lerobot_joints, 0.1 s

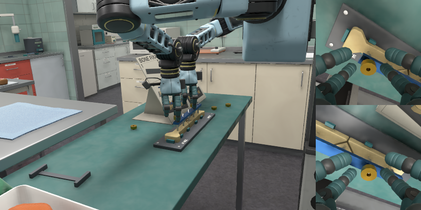R joints 75 36 -100 119 -110 80 -33, 348 -78 940, 0 0 -100, 49 -87 0, 37, tips 19 -26 111, 19 26 111, -19 25 131, -19 -26 131. L joints 91 31 -115 119 -102 68 32, 348 73 940, 0 0 -100, 52 -85 0, 36, tips 19 26 110, 19 -26 110, -19 -26 131, -19 26 131. Torso joints 800. Base. Camera -36 846 1239, 47 -84 -29, -88 -48 -5
{"right_j1.pos": 75.3, "right_j2.pos": 35.6, "right_j3.pos": -100.0, "right_j4.pos": 119.3, "right_j5.pos": -110.0, "right_j6.pos": 80.3, "right_j7.pos": -32.8, "right_grip.pos": 33, "right_thumb_x.pos": 18.6, "right_thumb_y.pos": -26.3, "right_thumb_z.pos": 110.6, "right_index_x.pos": 18.6, "right_index_y.pos": 26.5, "right_index_z.pos": 110.9, "right_middle_x.pos": -18.6, "right_middle_y.pos": 25.2, "right_middle_z.pos": 131.1, "right_ring_x.pos": -18.6, "right_ring_y.pos": -25.7, "right_ring_z.pos": 131.2, "left_j1.pos": 90.7, "left_j2.pos": 30.7, "left_j3.pos": -115.0, "left_j4.pos": 118.9, "left_j5.pos": -102.0, "left_j6.pos": 68.1, "left_j7.pos": 31.8, "left_grip.pos": 32, "left_thumb_x.pos": 18.6, "left_thumb_y.pos": 26.0, "left_thumb_z.pos": 110.3, "left_index_x.pos": 18.6, "left_index_y.pos": -26.1, "left_index_z.pos": 110.4, "left_middle_x.pos": -18.6, "left_middle_y.pos": -25.8, "left_middle_z.pos": 131.2, "left_ring_x.pos": -18.6, "left_ring_y.pos": 25.6, "left_ring_z.pos": 131.2, "t1.pos": 800.4, "forward.pos": 0.0, "left.pos": 0.0, "turn_left.pos": 0.0}

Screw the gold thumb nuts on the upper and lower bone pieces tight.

{"right_j1.pos": 78.4, "right_j2.pos": 33.7, "right_j3.pos": -103.4, "right_j4.pos": 120.1, "right_j5.pos": -109.0, "right_j6.pos": 78.2, "right_j7.pos": -66.2, "right_grip.pos": 33, "right_thumb_x.pos": 18.6, "right_thumb_y.pos": -26.4, "right_thumb_z.pos": 110.7, "right_index_x.pos": 18.6, "right_index_y.pos": 26.3, "right_index_z.pos": 111.0, "right_middle_x.pos": -18.6, "right_middle_y.pos": 25.3, "right_middle_z.pos": 131.1, "right_ring_x.pos": -18.6, "right_ring_y.pos": -25.4, "right_ring_z.pos": 131.1, "left_j1.pos": 88.1, "left_j2.pos": 33.1, "left_j3.pos": -113.0, "left_j4.pos": 121.1, "left_j5.pos": -104.4, "left_j6.pos": 70.8, "left_j7.pos": 68.7, "left_grip.pos": 32, "left_thumb_x.pos": 18.6, "left_thumb_y.pos": 25.5, "left_thumb_z.pos": 110.3, "left_index_x.pos": 18.6, "left_index_y.pos": -26.8, "left_index_z.pos": 110.5, "left_middle_x.pos": -18.6, "left_middle_y.pos": -26.1, "left_middle_z.pos": 131.1, "left_ring_x.pos": -18.6, "left_ring_y.pos": 25.3, "left_ring_z.pos": 131.1, "t1.pos": 800.3, "forward.pos": 0.0, "left.pos": 0.0, "turn_left.pos": 0.0}
